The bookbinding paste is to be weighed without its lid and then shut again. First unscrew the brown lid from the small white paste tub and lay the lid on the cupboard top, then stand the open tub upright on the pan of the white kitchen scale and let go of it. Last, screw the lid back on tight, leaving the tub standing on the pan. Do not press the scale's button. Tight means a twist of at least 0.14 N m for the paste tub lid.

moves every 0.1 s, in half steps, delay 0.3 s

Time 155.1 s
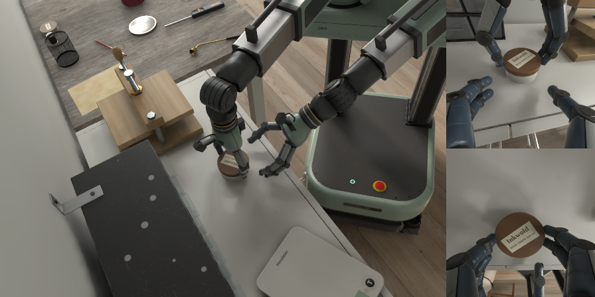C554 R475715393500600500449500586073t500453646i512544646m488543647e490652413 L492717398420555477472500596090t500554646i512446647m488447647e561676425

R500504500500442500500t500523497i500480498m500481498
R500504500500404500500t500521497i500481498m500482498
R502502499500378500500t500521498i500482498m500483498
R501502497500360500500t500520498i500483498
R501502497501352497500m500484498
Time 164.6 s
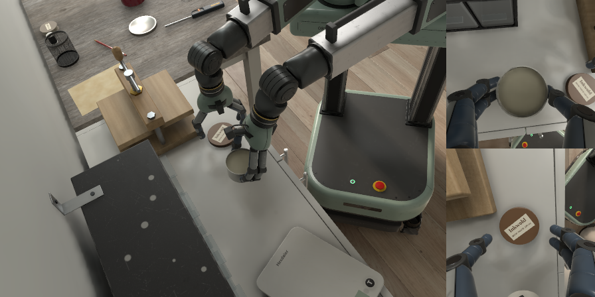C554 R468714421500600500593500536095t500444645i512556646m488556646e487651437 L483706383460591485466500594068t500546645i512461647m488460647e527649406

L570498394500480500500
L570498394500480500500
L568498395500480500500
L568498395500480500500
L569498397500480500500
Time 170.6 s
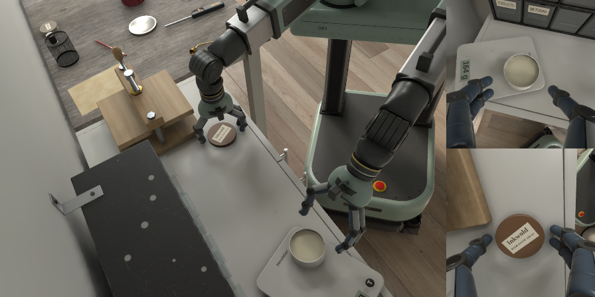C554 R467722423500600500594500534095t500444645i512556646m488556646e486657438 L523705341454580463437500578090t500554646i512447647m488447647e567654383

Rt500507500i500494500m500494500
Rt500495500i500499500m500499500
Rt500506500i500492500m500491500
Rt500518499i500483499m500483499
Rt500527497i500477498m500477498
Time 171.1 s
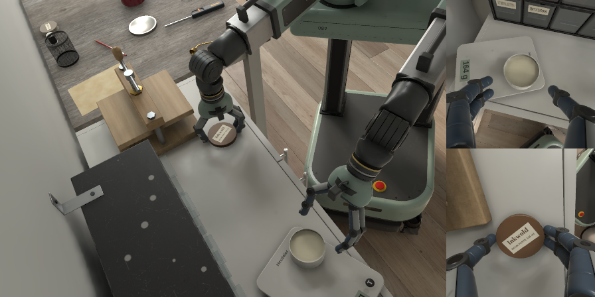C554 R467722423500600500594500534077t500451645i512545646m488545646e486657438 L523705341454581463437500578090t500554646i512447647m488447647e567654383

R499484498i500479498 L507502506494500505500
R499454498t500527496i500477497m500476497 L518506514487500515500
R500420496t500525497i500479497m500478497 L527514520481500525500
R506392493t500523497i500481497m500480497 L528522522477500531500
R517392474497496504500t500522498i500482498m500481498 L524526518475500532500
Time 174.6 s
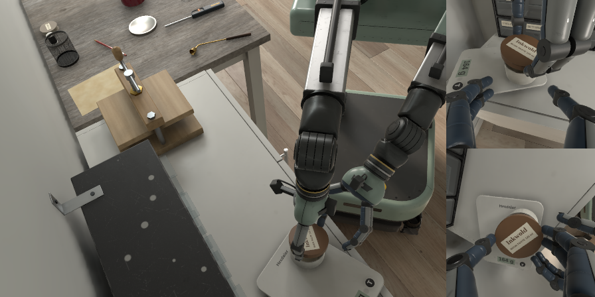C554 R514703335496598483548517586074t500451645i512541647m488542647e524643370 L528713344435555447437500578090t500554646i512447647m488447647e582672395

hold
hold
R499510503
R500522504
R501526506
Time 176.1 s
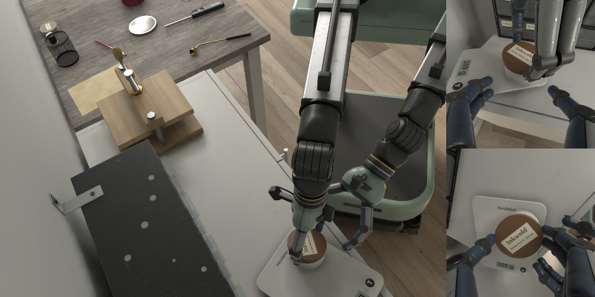C554 R514707334496599485548515587074t500451645i512541647m488542647e523646368 L528713344435555447437500578090t500554646i512447647m488447647e581672396

R500506496518500496500
R500504496512500497500
hold
R500500500
hold
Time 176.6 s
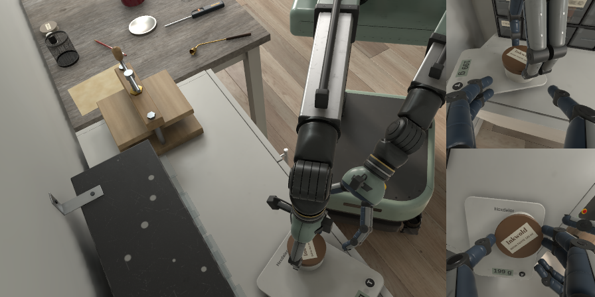C554 R513709333499600498548502588074t500451645i512541647m488542647e520647359 L528713344435555447437500578090t500554646i512447647m488447647e581672396

hold
R500502500
R500504500500504500500
R500504500500528500500
R502504499500556500500
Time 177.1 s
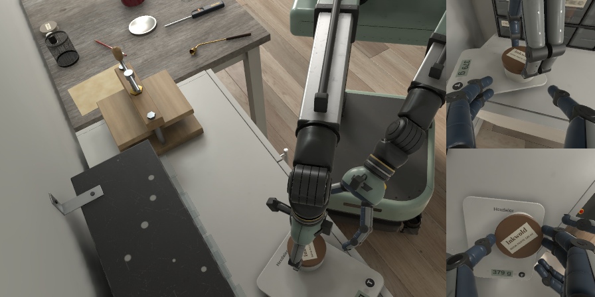C554 R513709333500600500548500588074t500451645i512541647m488542647e520647357 L528713344435555447437500578090t500554646i512447647m488447647e581672396

R502504499500592500500 L500500500
R502504499500618500500
R501504497500636500500
R501504497501642502500
R500504496501646502500
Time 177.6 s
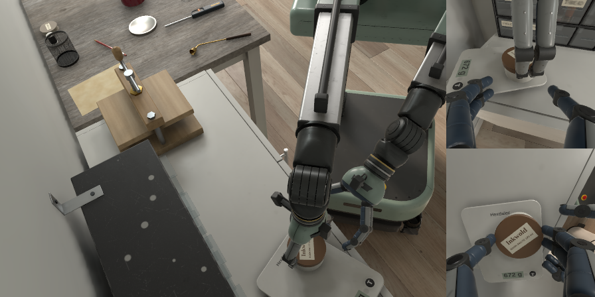C554 R514709333500600500571500570074t500451645i512541647m488542647e520647357 L528713344435555447437500578090t500554646i512447647m488447647e581672396

R500504496501646502500
R498504496498648501500
R498504496498648501500
R496504497498648501500
R496504497501648502500
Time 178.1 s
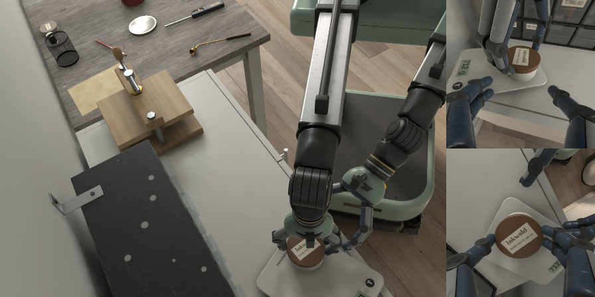C554 R514709332500600501599500486074t500451645i512541647m488542647e520647356 L528713344435555447437500578090t500554646i512447647m488447647e581672395

R497504499501648502500
R497504499500646500500
R496504500500646500500
R496504502500646500500
R496504502500648500500
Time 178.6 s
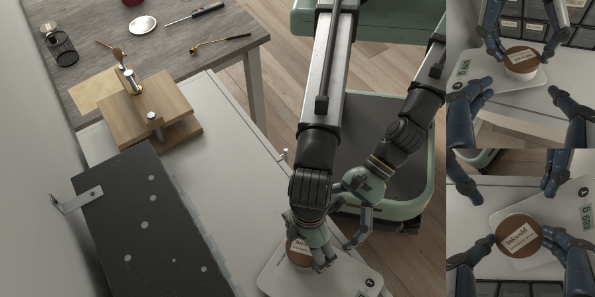C554 R513709332500600500546500411074t500451645i512541647m488542647e520647356 L528713344435555447437500578090t500554646i512447647m488447647e581672395

R496504502500648500500
R497504504500648500500
R497504504502648499500
R497504504502648499500
R498504505500648500500
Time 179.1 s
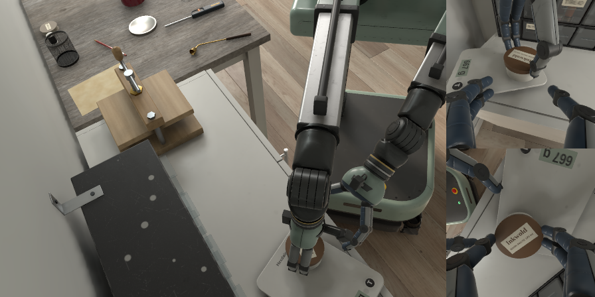C554 R513709332500600499455499411074t500451645i512541647m488542647e519648356 L528713344435555447437500578090t500554646i512447647m488447647e581672395

R500504504500646500500
R500504504500646500500
R502504504500646500500
R502504504500646500500
R502504504500634500500
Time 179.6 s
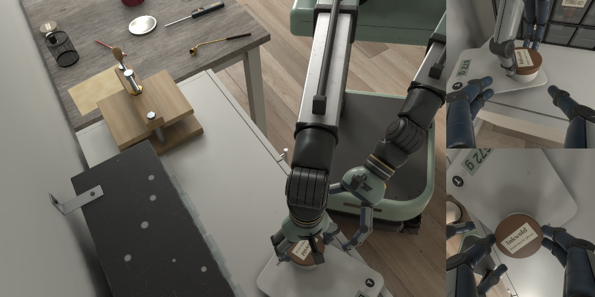C554 R512710332500600500401499485074t500451645i512541647m488542647e519648357 L528713344435555447437500578090t500554646i512447647m488447647e581672395

R504504503500614500500
R502504504500578500500
hold
R501504502500520500500
hold
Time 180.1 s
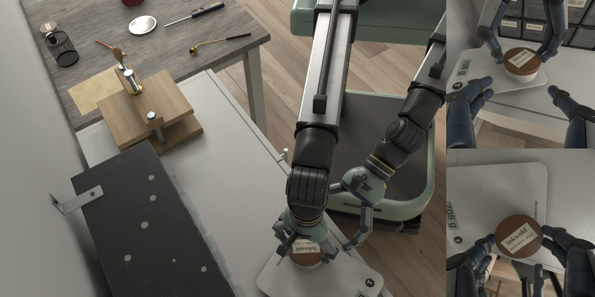C554 R512710333499600500424499565074t500451645i512541647m488542647e519648357 L528713344435555447437500578090t500554646i512447647m488447647e581672396

hold
hold
Rt500514500i500489499m500489499
Rt500505500i500496500m500496500
Rt500499500i500501500m500501500
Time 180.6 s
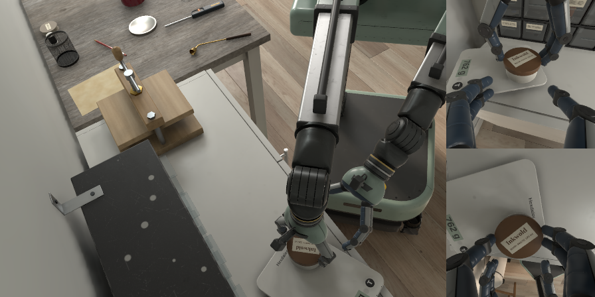C554 R512710333499600500434499575074t500451645i512541647m488542647e519648357 L528713344435555447437500578090t500554646i512447647m488447647e581672395

Rt500497500i500503500m500503500
Rt500495500i500505500m500505500
Rt500493500i500512500m500512500
Rt500496500i500510500m500509500
Rt500501500i500506500
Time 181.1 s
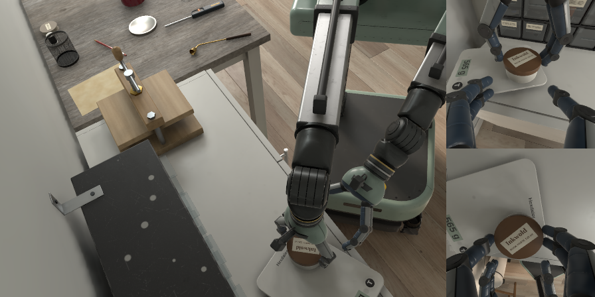C554 R512710333499600500434499575079t500448645i512543647m488544647e519648357 L528713344435555447437500578090t500554646i512447647m488447647e581672395

Rm500501500
hold
hold
R502494499
R503492496500496500500
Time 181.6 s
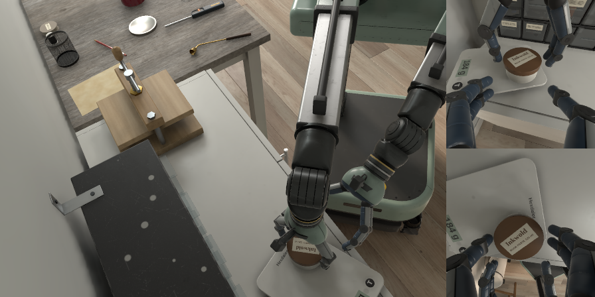C554 R512710333499600500434499575090t500445645i512553647m488553647e519648357 L528713344435555447437500578090t500554646i512447647m488447647e581672395

R503492496500476500500
R501494497500450500500
R502496499500420500500
R500498500500398500500
R500498500500384500500
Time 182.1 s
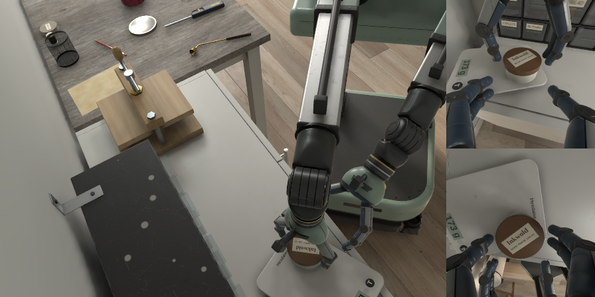C554 R513710333499600500430499571090t500446645i512553647m488553647e520648357 L528713344435555447437500578090t500554646i512447647m488447647e581672395

R500498500502376499500 L499498498
R500498500502374499500 L482504484
R500498500502372499500 L463510469
R500498500500372500500 L449514458
R502498499500374500500 L445514453
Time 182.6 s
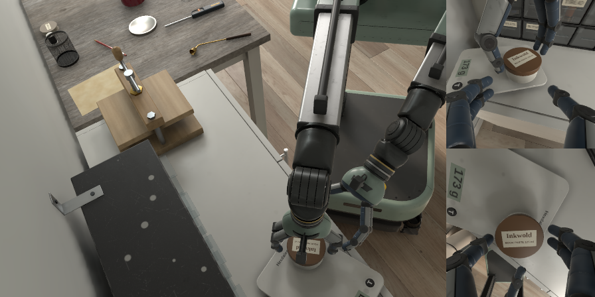C554 R513709333499600500401499512090t500446645i512553647m488553647e520648357 L527713344435555447437500578090t500554646i512447647m488447647e581672395

R502498499500386500500 L452510459
R502498499500402500500 L460506466
R500498500500434500500 L475502479
R500498500500462500500 L486500489
hold
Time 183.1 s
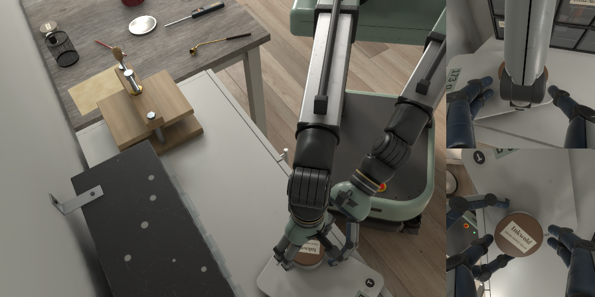C554 R513709332499600500423500436090t500446645i512553647m488553647e520648357 L519715336435555447437500578090t500554646i512447647m488447647e574675388

hold
hold
hold
hold
hold
